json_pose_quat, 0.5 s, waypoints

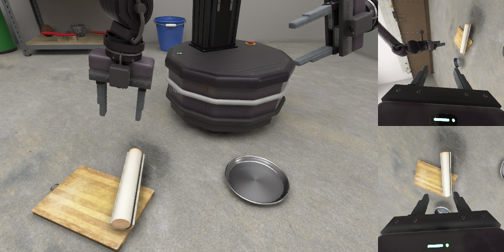R 296 -512 280, -8 -17 -98, 41 89 -19, 62. L 425 -173 417, -24 -91 -35, 22 30 -93, 64. Camera 710 -579 524, -71 40 -58, 48 88 2
{"right": {"position": [0.296, -0.512, 0.280], "rotation": [0.021, -0.211, -0.973, 0.095], "gripper": 0.062}, "left": {"position": [0.425, -0.173, 0.417], "rotation": [0.033, -0.160, -0.805, 0.570], "gripper": 0.064}}

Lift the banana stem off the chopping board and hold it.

{"right": {"position": [0.296, -0.512, 0.271]}, "left": {"position": [0.425, -0.172, 0.408]}}
